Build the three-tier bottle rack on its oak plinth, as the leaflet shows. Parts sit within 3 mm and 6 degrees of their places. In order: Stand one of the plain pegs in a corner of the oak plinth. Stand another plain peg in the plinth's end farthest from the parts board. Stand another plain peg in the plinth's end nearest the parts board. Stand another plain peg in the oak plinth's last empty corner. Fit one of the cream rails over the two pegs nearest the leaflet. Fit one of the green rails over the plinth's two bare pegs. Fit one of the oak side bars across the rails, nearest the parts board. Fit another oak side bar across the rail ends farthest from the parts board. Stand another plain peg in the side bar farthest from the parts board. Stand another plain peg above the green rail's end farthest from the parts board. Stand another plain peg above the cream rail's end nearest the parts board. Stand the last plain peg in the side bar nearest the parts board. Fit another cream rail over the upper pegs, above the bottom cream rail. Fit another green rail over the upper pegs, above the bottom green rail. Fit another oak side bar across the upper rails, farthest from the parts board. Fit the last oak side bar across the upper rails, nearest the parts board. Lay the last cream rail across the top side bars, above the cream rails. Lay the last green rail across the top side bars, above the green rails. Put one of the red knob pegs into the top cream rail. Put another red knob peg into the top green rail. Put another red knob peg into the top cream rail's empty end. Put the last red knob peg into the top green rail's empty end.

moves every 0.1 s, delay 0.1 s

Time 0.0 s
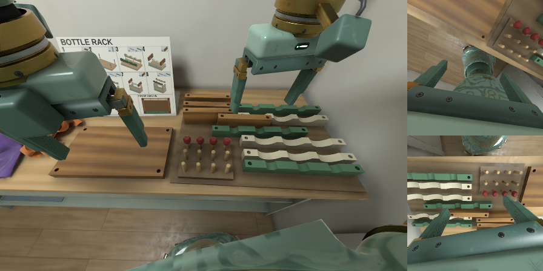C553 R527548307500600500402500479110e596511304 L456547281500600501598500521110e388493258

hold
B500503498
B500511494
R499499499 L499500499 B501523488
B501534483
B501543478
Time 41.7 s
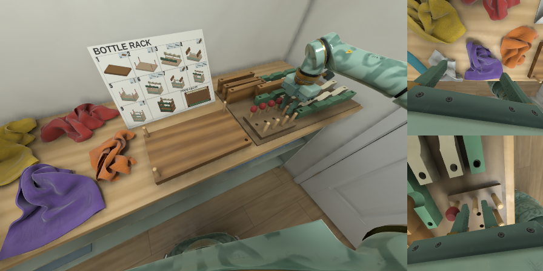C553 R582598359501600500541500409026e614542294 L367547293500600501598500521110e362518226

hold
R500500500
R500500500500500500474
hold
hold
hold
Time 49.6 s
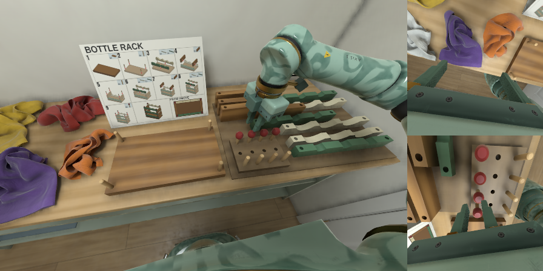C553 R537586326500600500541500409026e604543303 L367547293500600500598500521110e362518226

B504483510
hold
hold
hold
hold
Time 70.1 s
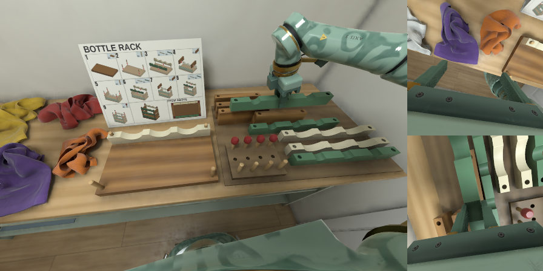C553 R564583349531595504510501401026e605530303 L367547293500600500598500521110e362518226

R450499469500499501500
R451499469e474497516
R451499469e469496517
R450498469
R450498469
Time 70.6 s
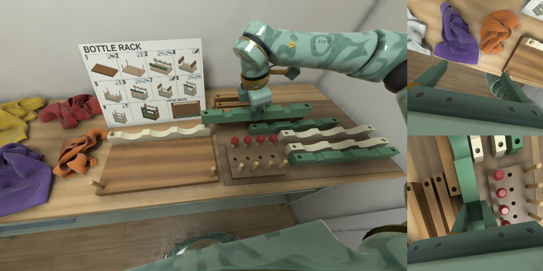C553 R538582334530595505511501401026e592530311 L367547293500600500598500521110e362518226

R450499468499499501500e458502516
R451500468e456498513
R451500469
R450499469
R450499469
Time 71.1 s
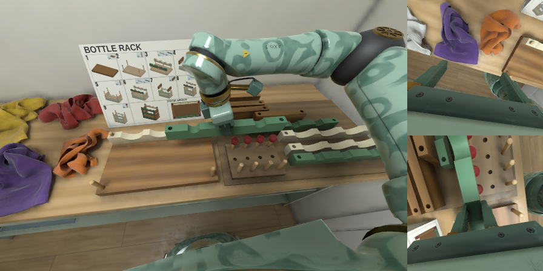C553 R512583318530595505511501401026e570530319 L367547293500600500598500521110e362519226

R450500468
R451500468500499501500
R451500468
R451500468
R451500468499499501500
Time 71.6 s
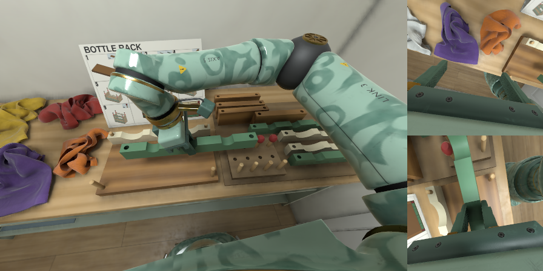C553 R486583302530595506512502401026e542532319 L367547293500600500598500521110e362519226

R452500469
R457503472
R465507477
R478511485
R490512493
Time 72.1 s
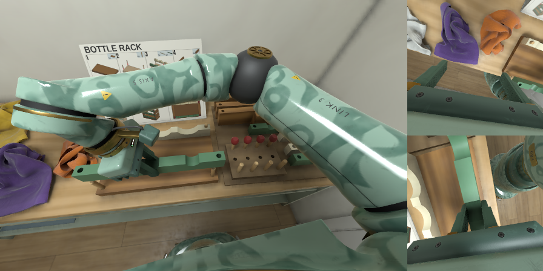C553 R465585289530595506513502401026e518534310 L367547293500600500598500521110e363519226

R497509497
hold
hold
hold
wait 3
R500501500500500499500
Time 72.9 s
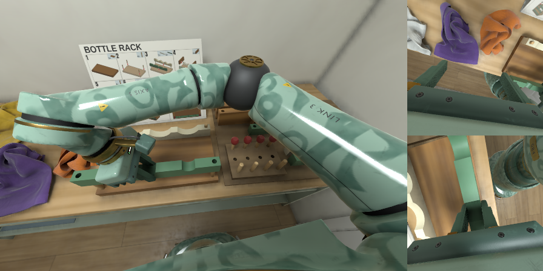C553 R463589288529596505513502401026e515537309 L367547293500600500598500521110e362519226

R500504500
R501507500
R501510500
R500514500
R500517499e498516499
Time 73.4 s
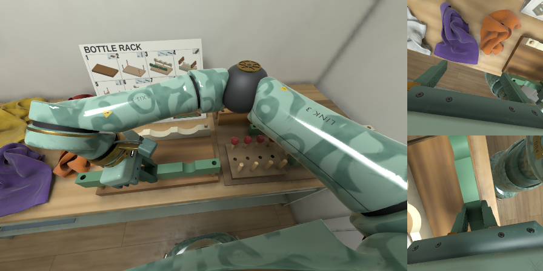C553 R463593288530595505513501401026e515539309 L367547293500600500598500521110e362519226

R500517499
R500517500
R500516500500500500500
R501514499
hold
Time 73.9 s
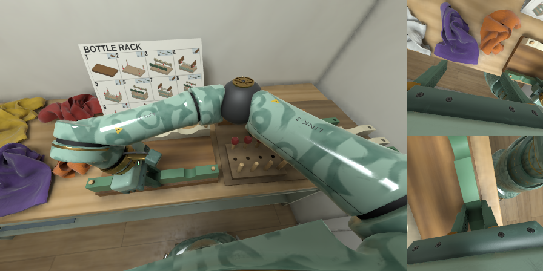C553 R463602288530595505513501401026e515546308 L367547293500600501598500521110e362518226

R500501500
hold
hold
hold
R500500499500500500516
hold
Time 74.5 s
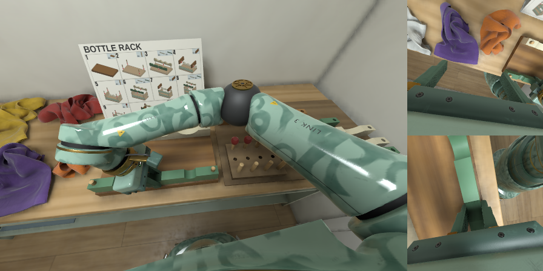C553 R463603288530595505513501401026e515548308 L367547293500600501598500521110e362518226

hold
R501500500
R501495500
R501487500
R501477500
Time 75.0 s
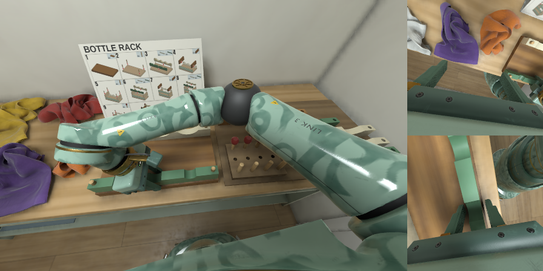C553 R463602288530595505513501401042e515547308 L367547293500600500598500521110e362518226

R501468501
R508468510500500501496
R520477524500500502500
R529486536499501503500
R533492541499501504500
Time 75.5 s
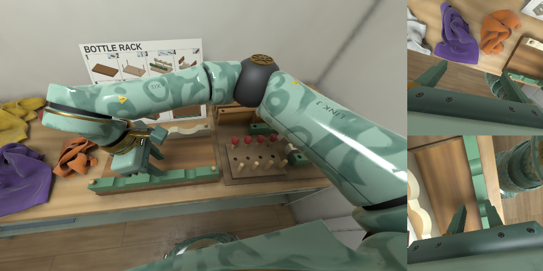C553 R469589295528596505513501401038e520538312 L367547293500600501598500521110e363518226

R533495542500500504500
R534495543500500503500
R534495543500501503500
R534496543500501504500
R534496543500500504500
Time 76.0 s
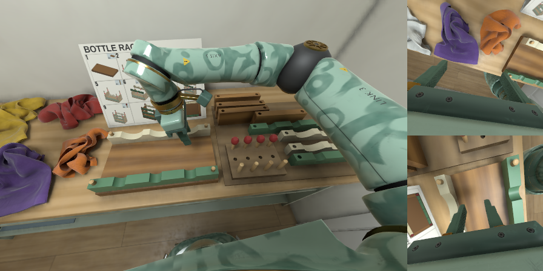C553 R487586318521598503512501401038e545535319 L367547293500600501598500521110e362518226

R534496542500500504500
R534497542500501504500
R534497542500501504500
R534497543500500503500
R533498542500500503500
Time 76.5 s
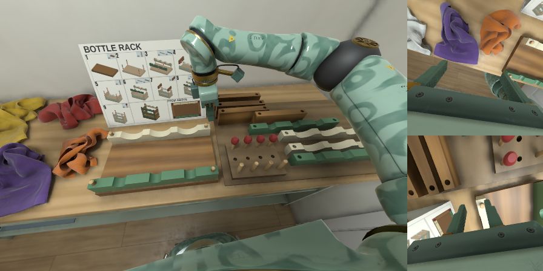C553 R505584340513599502511500401038e565534320 L367547293500600501598500521110e362518226

R533498542500501504500
R534498542501501504500
R534497543501501504500
R533497542500501504500
R531498539500500504500
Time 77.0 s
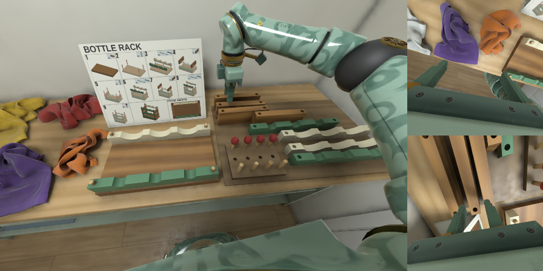C553 R522583363505600501510500400038e575533318 L367547293500600501598500521110e362518226

R528500535501500503500
R521503526501500502500
R512507515
R504508507
R501504502
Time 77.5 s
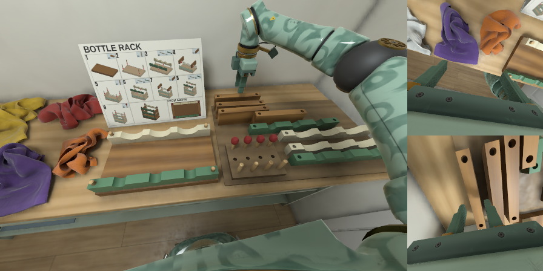C553 R534585377501600501510501400038e575534318 L367547293500600501598500521110e362518226

R500500500500501500500
hold
hold
hold
R500507499
R500515498501499501500
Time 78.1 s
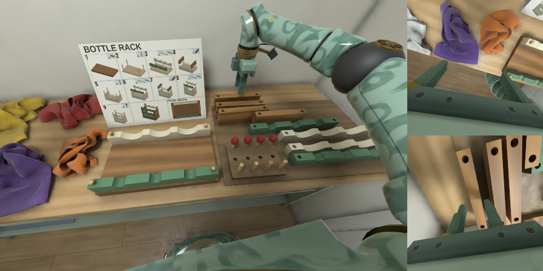C553 R534585377501600501509500400038e574534318 L367547293500600500598500521110e362518226

R501522498
R501525499
R500523499
R500516499
R500507500
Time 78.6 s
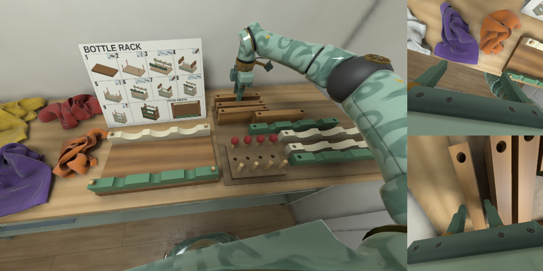C553 R534596377501600501510501401038e576541318 L367547293500600500598500521110e362518226

R501502500
R500500499
R500500499500500500462
hold
hold
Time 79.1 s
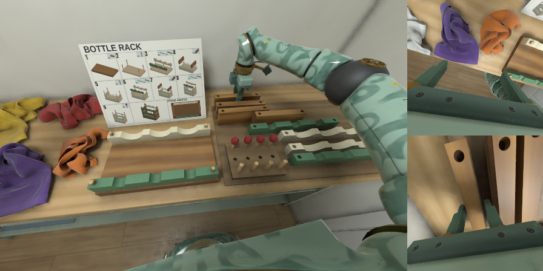C553 R534598377500600501510501401038e576542318 L367547293500600501598500521110e362518226

hold
R500498499
R500493499
R500487500
R500481500
R500477499
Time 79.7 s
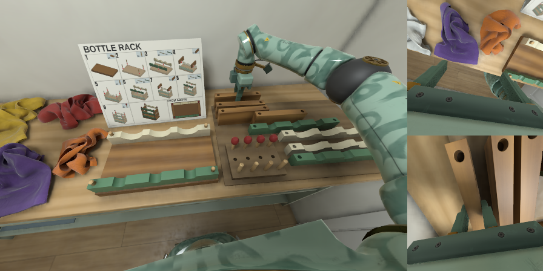C553 R534596377500600501510501401026e576541318 L367547293500600500598500521110e362518226

R500480499
R501486500
R501493500
R500496499
hold
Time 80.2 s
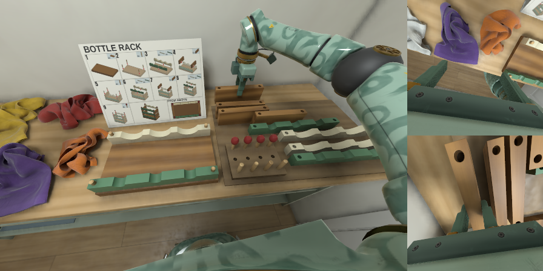C553 R534588377500600501510501400026e576536318 L367547293500600500598500521110e362518226

hold
R500490499
R499481497500498500500
R496469491500493500500
R492464484500489500500
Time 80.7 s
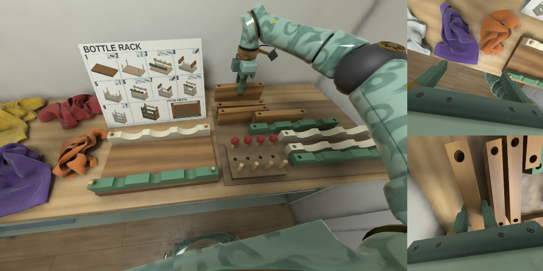C553 R533585376500600501511501401026e576534317 L367547293500600500598500521110e362518226

R489472478500486500500
R488486475500483500500e509497497
R488495474500481500500e508501498
R487498473499481500500
R486498472499481500500
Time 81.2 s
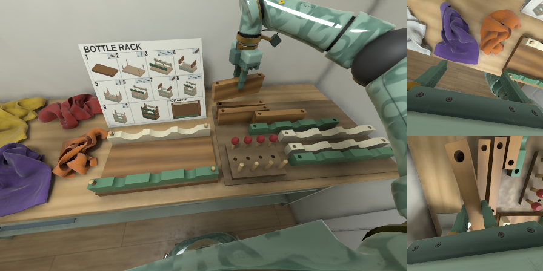C553 R528574366500600502537502407026e580529316 L367547293500600500598500521110e362518226

R487498473500481500500
R487498474500481500500
R487498474500482500500
R487498473499482500500
R487498473499481500500
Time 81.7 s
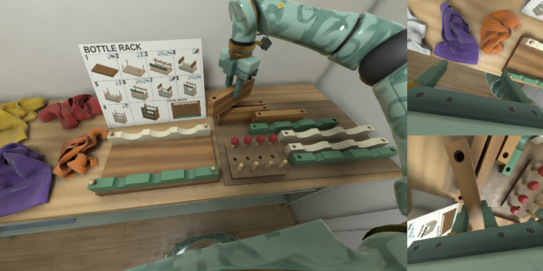C553 R521574352500600502567501426026e582528315 L367547293500600500598500521110e362518226

R487499473500481500500
R487499474500482500500
R487498474500482500500
R487498473500481500500
R487498473500481500500
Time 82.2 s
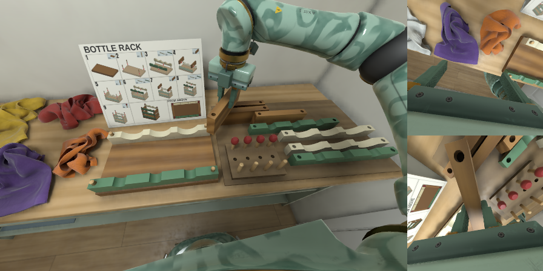C553 R514574338500600501588500453026e582528315 L367547293500600500598500521110e362518226

R487499474500482500500
R487499474500482500500
R487499473499481500500
R487498473499481500500
R487499474500482500500
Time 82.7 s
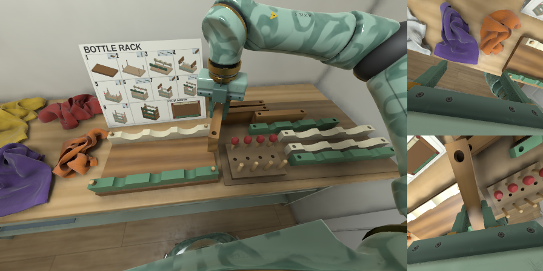C553 R507574324500600501599500486026e578527316 L367547293500600500598500521110e362518226

R489502477500484500500
R491505481500487500500
R494509488500492500500
R498512495500496500500
R500508498
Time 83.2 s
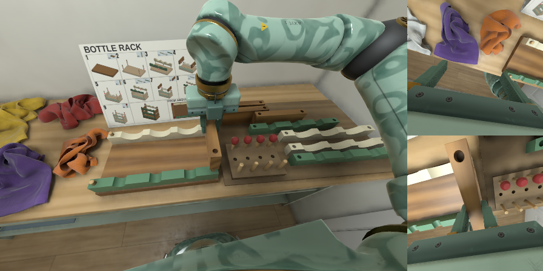C553 R501577314501600502599499512026e573527318 L367547293500600500598500521110e362518226

hold
hold
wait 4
R500500499500501500500
R501502498499501500500
R501505498
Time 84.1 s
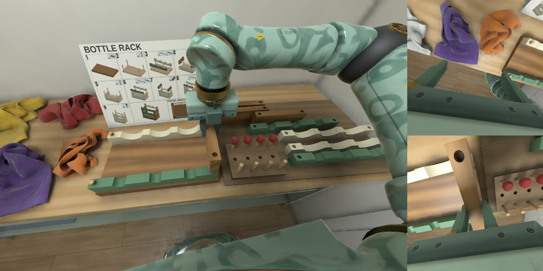C553 R501579313501600501599499512026e572529318 L367547293500600500598500521110e362519226

R500507499
R500509500
R500509499
R500505499
R500501499
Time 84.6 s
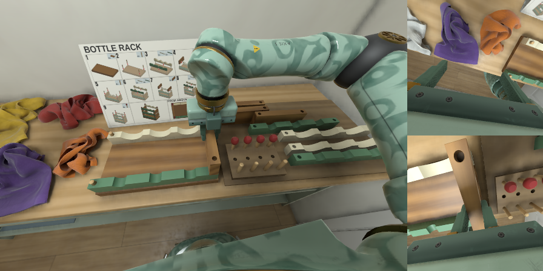C553 R501584313501600500599499512026e573531318 L367547293500600500598500521110e362518226

hold
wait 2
R500500500500500500516
hold
hold
R501499499
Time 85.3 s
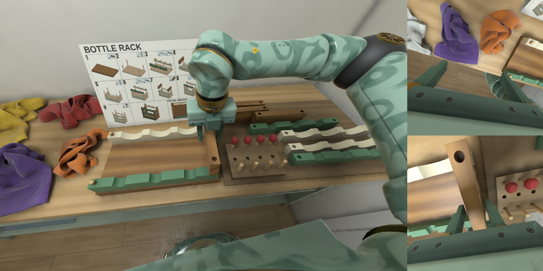C553 R501584313501600500599499513042e572532318 L367547293500600501598500521110e362519226

R501496499
R500489499
R500482500
R500476500
R501477499
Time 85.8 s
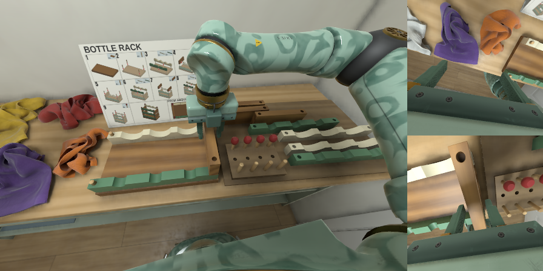C553 R501580313501600500599499512042e572529318 L367547293500600500598500521110e362519226

R500482499
R500489499
R500495500
hold
hold
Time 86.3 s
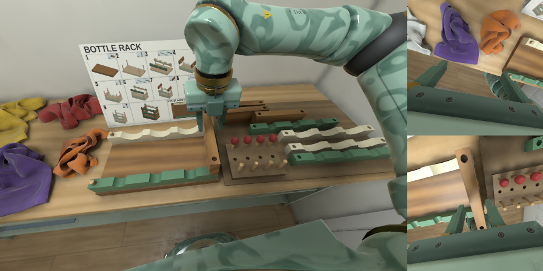C553 R501572313501600500599499512042e572524318 L367547293500600500598500521110e362519226

hold
R500498499 L500497499
R500493499e501492498 L500492499e501494499
R501485498e501484495 L501486498e501487498
R501479498501500500500e502477492 L501479498501500500500e502480497
R500475498e501473491 L501474498e503475498
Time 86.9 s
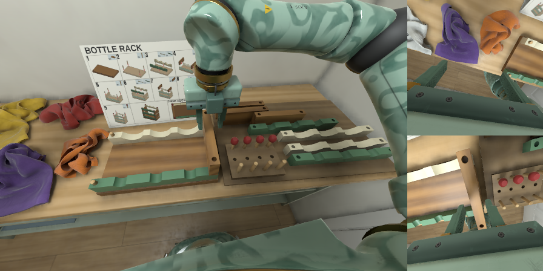C553 R501571313501600500599499512042e572523317 L367546294500600500598500521110e363518226

R500471499e501470491 L501471498e504472499
R500475500e501473492 L500475500e504474499
R500480500e501479493 L500480500e503479499
R500482499e501480494 L500482499e502481499
R500479500e501478493 L500479500e503478499
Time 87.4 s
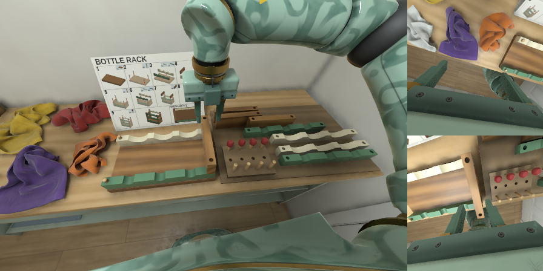C553 R500570318501600501599499512042e571521318 L366545299500600501598500521110e363516231

R500480499e501479494 L501480500e503478499
R501482500e501480494 L501482500e502480499
R500481500e501478494 L500481500e502479499
R500479500e501477494 L500479500e503477499
R500480499e500479495 L500480499e503479500
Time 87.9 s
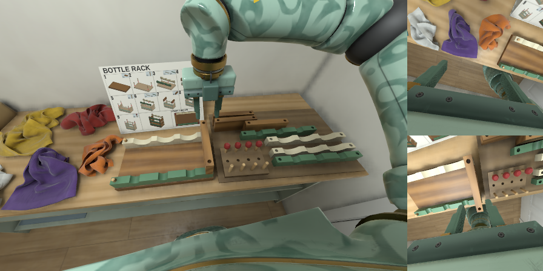C553 R499570323501600501599499512042e571520319 L365545303500600501598500521110e364516235

R500484500e500482495 L500483500500500500500e502483500
R500484500e500482495 L500484500e502482500
R500484500e500483496 L500485500e502483500
R500486500e500484496 L500486500e501485500
R500492500499500500500e500487497 L501492500e500488500
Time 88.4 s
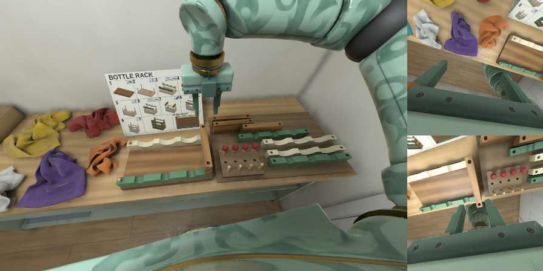C553 R499570326501600501599499512042e570518319 L364545306500600501598500521110e365514238

hold
L500500500
hold
L500498500500500500500
hold
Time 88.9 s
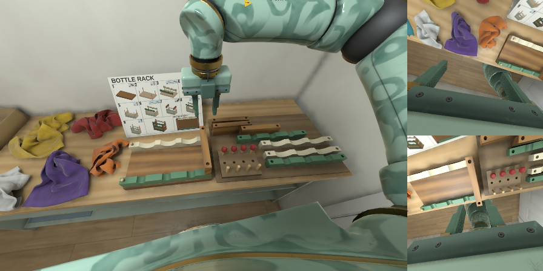C553 R498573327501600500599499512042e569520320 L364548308500600501598500521110e364516239

B500502499
B500509496
B501520492
B501530487
B501538483
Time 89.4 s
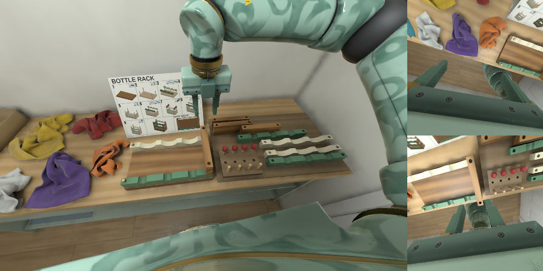C553 R498572327500600500599500512042e568520320 L363547308500600501598500521110e363516239

B502545481
B502547480
B502546480
B502543482
B501536485
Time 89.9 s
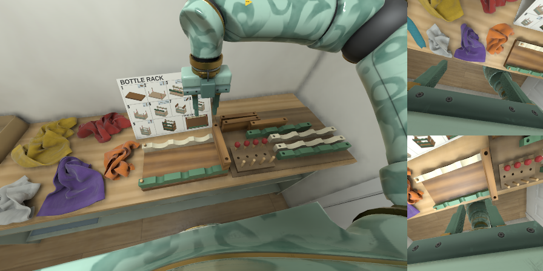C553 R498572327501600500599499512042e570520320 L364547308500600501598500521110e365516239

B501527489
B501515494
hold
hold
hold
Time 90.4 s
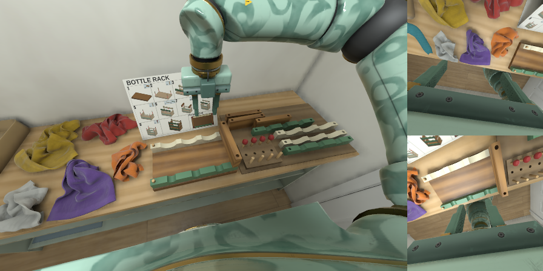C553 R498572327501600500599499512042e570520320 L364548308500600501598499521110e365516239

hold
hold
hold
hold
hold
